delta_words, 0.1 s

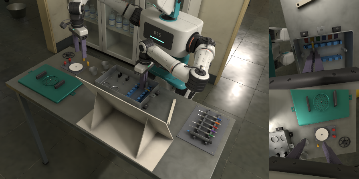R -270 729 1129, 0 100 0, -63 0 77, 70. L 88 833 976, 0 100 0, -55 0 -84, 6. Base. Camera 1714, 3 66 75, 100 -5 0

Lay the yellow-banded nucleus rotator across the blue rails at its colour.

L right 0 open 15 B500500500
